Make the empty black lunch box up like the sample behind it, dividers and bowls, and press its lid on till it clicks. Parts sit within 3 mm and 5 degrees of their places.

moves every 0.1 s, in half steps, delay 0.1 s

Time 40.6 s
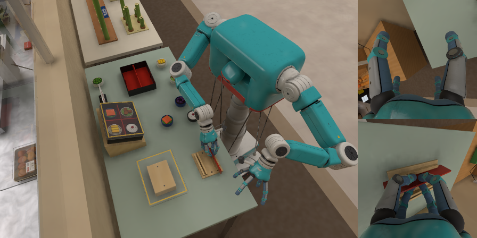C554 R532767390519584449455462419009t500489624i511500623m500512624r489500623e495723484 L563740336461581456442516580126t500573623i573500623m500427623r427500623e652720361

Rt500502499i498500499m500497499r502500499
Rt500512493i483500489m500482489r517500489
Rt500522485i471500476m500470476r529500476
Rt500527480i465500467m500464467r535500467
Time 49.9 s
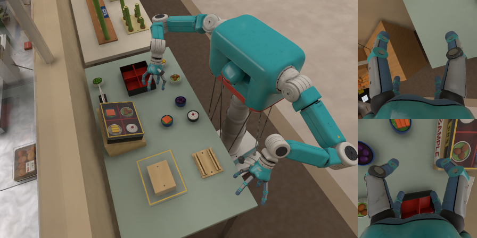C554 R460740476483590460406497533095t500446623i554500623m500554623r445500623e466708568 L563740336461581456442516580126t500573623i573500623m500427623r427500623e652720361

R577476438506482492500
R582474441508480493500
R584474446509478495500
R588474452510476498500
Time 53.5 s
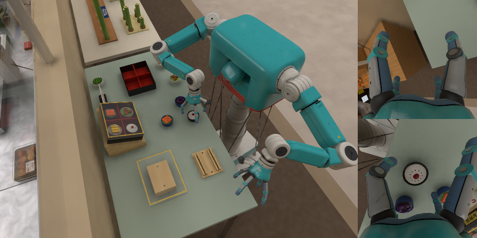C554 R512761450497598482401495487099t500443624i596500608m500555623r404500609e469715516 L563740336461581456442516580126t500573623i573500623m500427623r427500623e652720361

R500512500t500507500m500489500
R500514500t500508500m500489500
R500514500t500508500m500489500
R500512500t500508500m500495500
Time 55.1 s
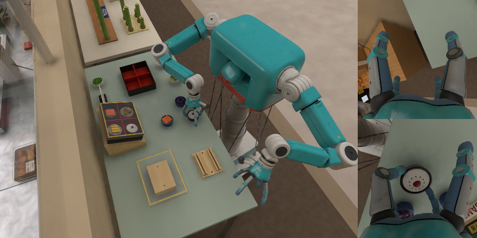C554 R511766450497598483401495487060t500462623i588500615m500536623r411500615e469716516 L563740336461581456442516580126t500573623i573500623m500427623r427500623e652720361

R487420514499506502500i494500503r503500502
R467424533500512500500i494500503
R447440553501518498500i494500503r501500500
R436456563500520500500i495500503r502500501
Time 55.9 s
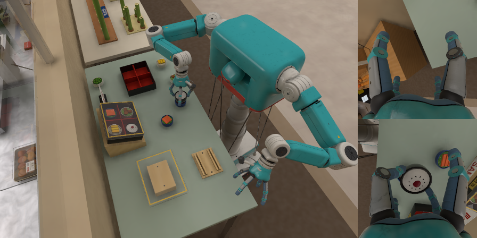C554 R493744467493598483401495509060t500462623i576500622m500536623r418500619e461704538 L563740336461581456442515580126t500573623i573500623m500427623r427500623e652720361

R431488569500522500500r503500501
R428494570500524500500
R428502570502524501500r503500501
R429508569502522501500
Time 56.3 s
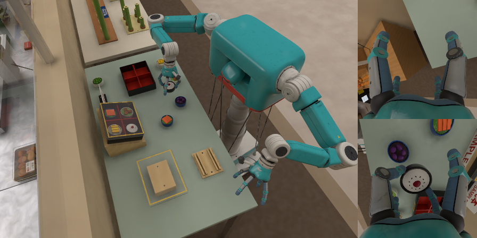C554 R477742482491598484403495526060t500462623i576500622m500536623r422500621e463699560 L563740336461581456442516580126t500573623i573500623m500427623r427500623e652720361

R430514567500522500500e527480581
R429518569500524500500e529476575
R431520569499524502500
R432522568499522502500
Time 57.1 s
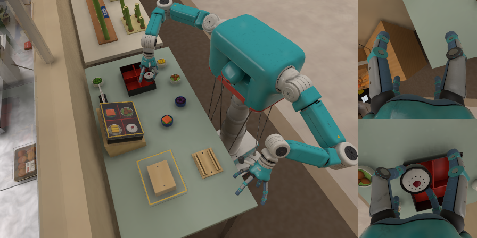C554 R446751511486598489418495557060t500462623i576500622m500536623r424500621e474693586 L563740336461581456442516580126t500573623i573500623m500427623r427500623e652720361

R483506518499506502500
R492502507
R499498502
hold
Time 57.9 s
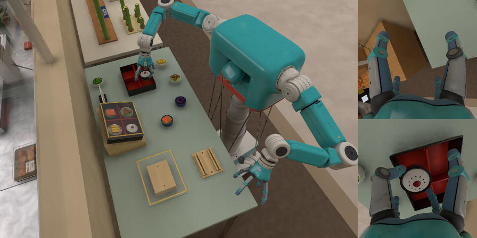C554 R441755516485598490421494561060t500462623i576500622m500536623r424500621e475694588 L563740336461581456442516580126t500573623i573500623m500427623r427500623e652720361

R499538502
R502538501
R502536501
R500530500
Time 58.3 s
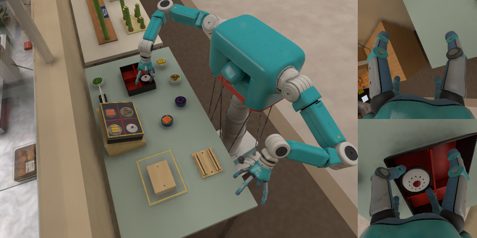C554 R441763516485598490421494561060t500462623i576500622m500536623r424500621e475697588 L563740336461581456442516580126t500573623i573500623m500427623r427500623e652720361

R500520500
R502508501
R502500501
hold
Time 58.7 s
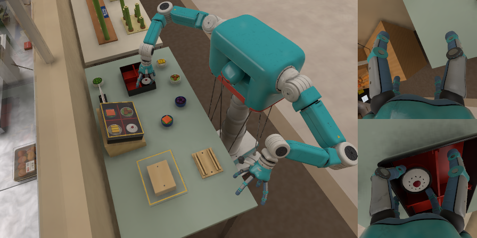C554 R441768516485598490421494561060t500462623i576500622m500536623r424500621e475700587 L563740336461581456442516580126t500573623i573500623m500427623r427500623e652720361

hold
Rt500505499m500492498
R502498501t500499500m500499500
Rt500498500m500501500
Rt500498500m500502500
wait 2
Rt500501500i503500499m500502500r497500499
Ri511500494r490500495
Ri514500492r488500493
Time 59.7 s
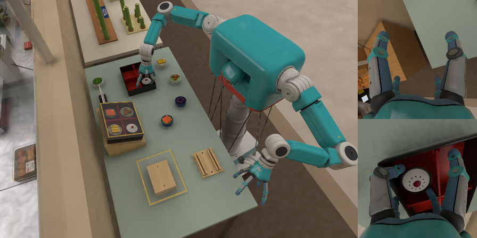C554 R441768516485598490421494561065t500460623i578500621m500539623r422500621e475700587 L563740336461581456442516580126t500573623i573500623m500427623r427500623e652720361

Rr489500493 E492500
Ri507500495r492500495 E470498
E437496
E405495
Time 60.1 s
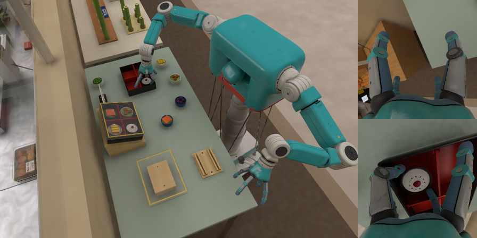C554 R441768516485598490421494561066t500460623i590500614m500539623r409500613e475700587 L563740336461581456442516580126t500573623i573500623m500427623r427500623e652720361

E381494
E370493
E374493
E394494
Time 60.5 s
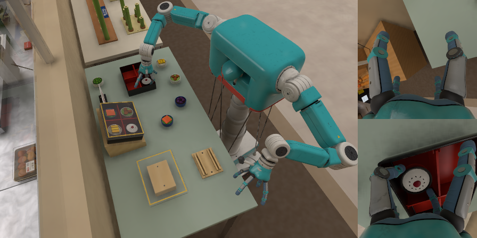C554 R441768516485598490421494561066t500460623i591500612m500539623r408500613e475700587 L563740336461581456442516580126t500573623i573500623m500427623r427500623e652720361

E427496
hold
hold
hold
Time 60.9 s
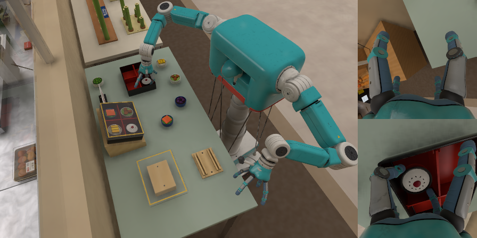C554 R441768516485598490421494561066t500460623i591500612m500539623r408500613e475700587 L563740336461581456442516580126t500573623i573500623m500427623r427500623e652720361

hold
hold
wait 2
R500482500t500492500i502500499m500509500r497500498
R500462500t500485500i503500497m500515500r497500497
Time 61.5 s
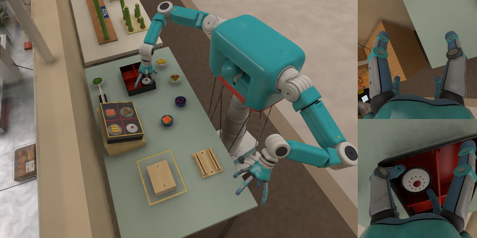C554 R441768516485598490421494561066t500460623i591500612m500540623r408500612e475700587 L563740336461581456442516580126t500573623i573500623m500427623r427500623e652720361

R503436505501496502500t500487500i503500497r497500497
R506420512501492506500i502500498r497500497
R516422528502484513500r498500498
R524432544505474518500r498500498
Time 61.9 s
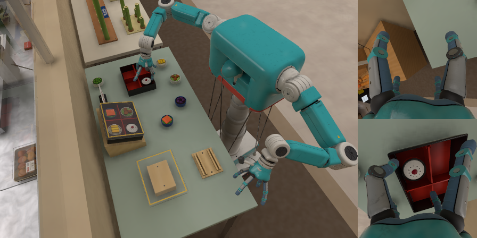C554 R442754517482598489419491557094t500446623i593500612m500553623r408500612e476693590 L563740336461581456442516580126t500573623i573500623m500427623r427500623e652720361

R532446562506470517500m500501500r498500498
R535460574506468512500i503500497
R538482579507466505500i503500497
R540502583505464497500r496500497
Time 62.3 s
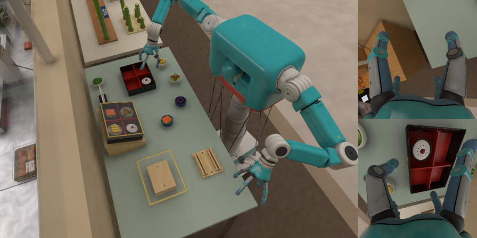C554 R450744534474596489408479533095t500446623i593500611m500554623r410500614e493671602 L563740336461581456442516580126t500573623i573500623m500427623r427500623e652720361

R534522577504466489500
R529532571502470486500
R524536562502472481500r497500497
R524534557500472478500r497500497
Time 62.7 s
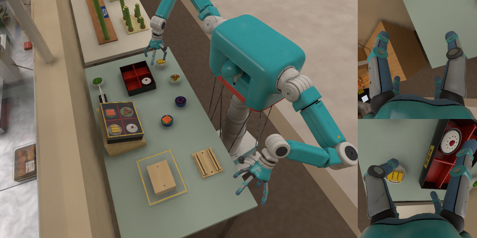C554 R456750548485598486402486513095t500446623i593500611m500554623r407500611e502660604 L563740336461581456442516580126t500573623i573500623m500427623r427500623e652720361

R523530549498474479500r497500497
R519526542497476481500
R514518531499482485500
R510512520499490489500
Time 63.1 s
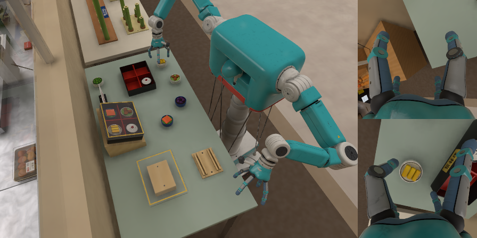C554 R461756558502599483400502494095t500446623i593500611m500554623r407500611e504660604 L563740336461581456442516580126t500573623i573500623m500427623r427500623e652720361

R506506508499494494500
R501500502
hold
hold
hold
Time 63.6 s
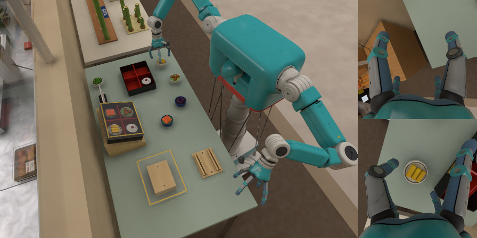C554 R462758560507598483401505491095t500446623i593500611m500554623r407500611e503661604 L563740336461581456442516580126t500573623i573500623m500427623r427500623e652720361

hold
R502510499t500508500m500492500
R502524499t500512500m500488500
R503536501500502500500m500488500
R503544501t500506500m500488500
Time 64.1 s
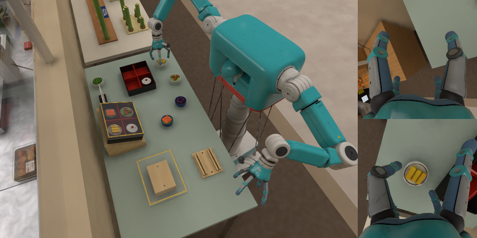C554 R462762559507598483401505491078t500454623i593500611m500546623r407500611e502662604 L563740336461581456442516580126t500573623i573500623m500427623r427500623e652720361

R502538499t500504500m500494500
R500528500t500503500m500495500
Rt500505500m500496500
R501502502t500505500
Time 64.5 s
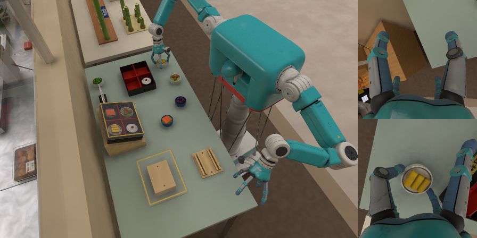C554 R462769559507598483401505491065t500460623i593500611m500538623r407500611e498668605 L563740336461581456442516580126t500573623i573500623m500427623r427500623e652720361

Rt500501500m500499500
R502498499t500503499i502500498m500493498r498500498
Rt500507498i500500499m500487497r501500500
R500494500t500510498i497500502m500485496r503500503
R500480500i496500503r504500503
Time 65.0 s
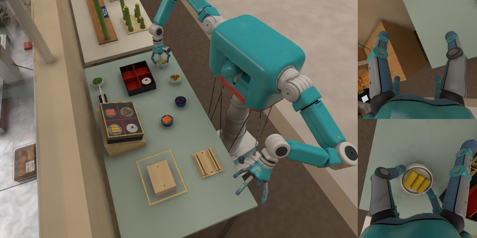C554 R462770559507598483401505491061t500462623i592500612m500536623r408500612e498668605 L563740336461581456442516580126t500573623i573500623m500427623r427500623e652720361

R500462500t500510498i496500503m500486497r504500503
R498436496500496500500
R494418492500490500500i499500500r504500503
R483420480500480500500
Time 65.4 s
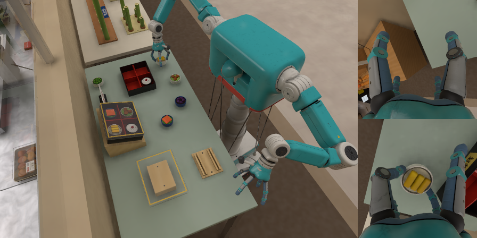C554 R462762559507598483401505490060t500462623i585500617m500536623r413500616e501663604 L563740336461581456442516580126t500573623i573500623m500427623r427500623e652720361

R474436466499470498500
R465452457499464498500
R462464452500462500500
R461470450500464500500
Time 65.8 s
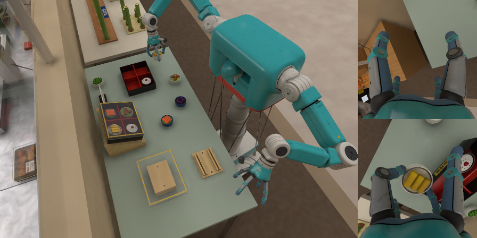C554 R455747551511598486406506466060t500462623i581500620m500536623r416500618e497667604 L563740336461581456442516580126t500573623i573500623m500427623r427500623e652720361

R459474449500464500500
R458480447498464501500e443554471
R457486446498464501500
R459494445500464500500
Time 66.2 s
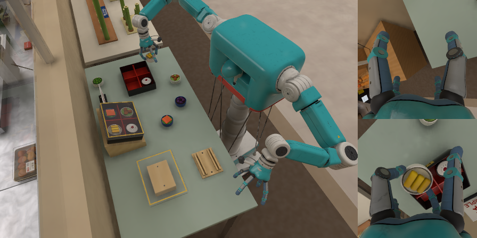C554 R447743541514598488417506445060t500462623i581500620m500536623r416500618e488676600 L563740336461581456442516580126t500573623i573500623m500427623r427500623e652720361

R460502447500464500500
R458510447500462500500
R459516449500462500500
R460520448501464502500
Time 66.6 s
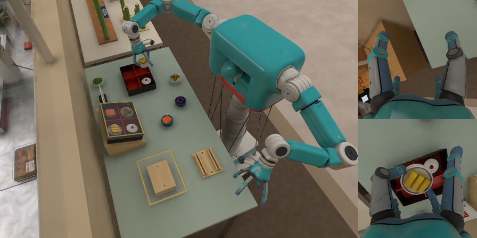C554 R437744528518598494438506421060t500462623i581500620m500536623r416500618e473690585 L563740336461581456442516580126t500573623i573500623m500427623r427500623e652720361

R460522448499464503500
R461522450498464501500
R461522450500464500500
R463520454500466500500
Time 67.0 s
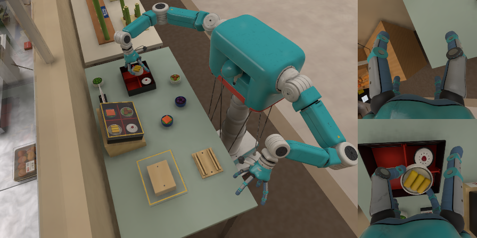C554 R429748518519598498459505409060t500462623i581500620m500536623r416500618e467696574 L563740336461581456442516580126t500573623i573500623m500427623r427500623e652720361

R468516458499470503500
R476512470499478503500
R486506480500486500500
R494502492500494500500
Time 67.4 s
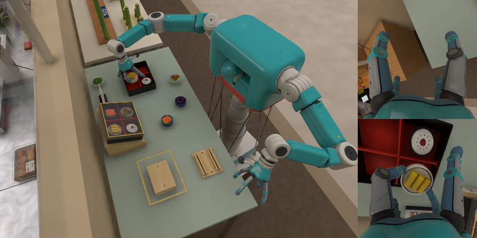C554 R422753509518598502480505402060t500462623i581500620m500536623r416500618e463700560 L563740336461581456442516580126t500573623i573500623m500427623r427500623e652720361

hold
hold
hold
R503510501
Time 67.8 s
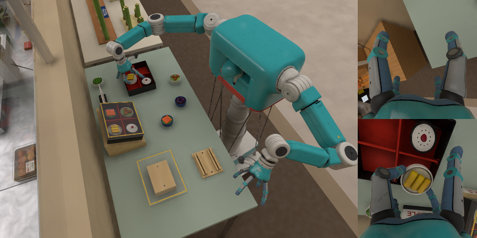C554 R421753508518598502483506402060t500462623i581500620m500536623r416500618e462700558 L563740336461581456442516580126t500573623i573500623m500427623r427500623e652720361

R503524501
R503534501
R503538501e501512497
R502540499
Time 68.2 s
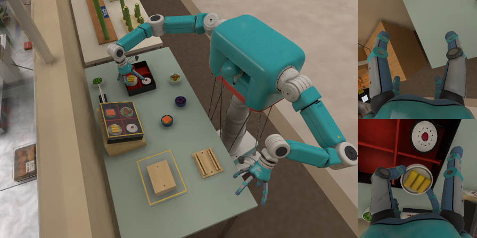C554 R421758508518598502483506402060t500462623i581500620m500536623r416500618e463702558 L563740336461581456442516580126t500573623i573500623m500427623r427500623e652720361

R500536500
R501530502
R501520502
R501508502
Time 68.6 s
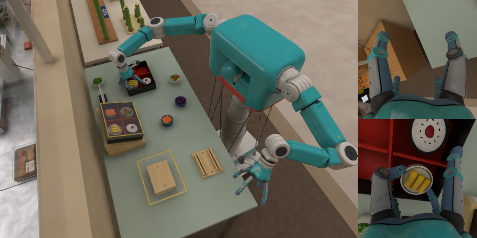C554 R421767508518598502483506402060t500462623i581500620m500536623r416500618e463706557 L563740336461581456442516580126t500573623i573500623m500427623r427500623e652720361

R501500502
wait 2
Rt500505499i502500499m500493498
Rt500499500i501500500m500499500
Rt500498500m500501500
Rt500498500m500502500
Ri499500500
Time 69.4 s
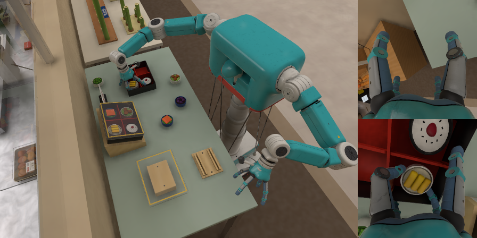C554 R421768508518598502483505402064t500460623i581500620m500538623r416500618e463706556 L563740336461581456442516580126t500573623i573500623m500427623r427500623e652720361

Ri501500500m500501500r499500499
Rt500501500m500501500r498500499
R502498499i507500496m500501500r495500497
Ri510500493r493500495
Ri510500492r495500496
R501494502t500496500i507500495m500505500r494500495
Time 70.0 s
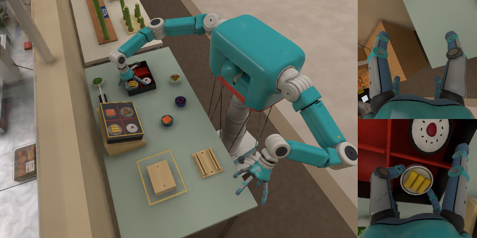C554 R421769508518598502483506402065t500460623i588500615m500539623r412500615e463706556 L563740336461581456442516580126t500573623i573500623m500427623r427500623e652720361

R501480502t500486500i505500496m500513500r493500495
R503460501t500484500i504500497m500515500r494500495
R509436500498502505500t500490500i503500498
R520420503496506511500r498500498
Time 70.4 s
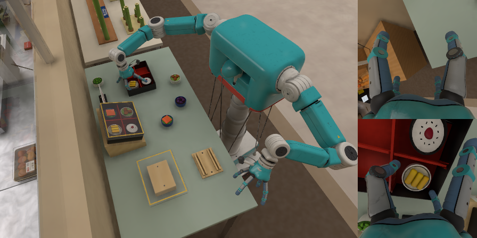C554 R421763508518598502483505402091t500447623i595500610m500551623r406500610e463705557 L563740336461581456442516580126t500573623i573500623m500427623r427500623e652720361

R542434512496512518500i501500499r497500497
R564456517495516525500
R585472522491520527500i502500498
R598482522490522525500e543460590
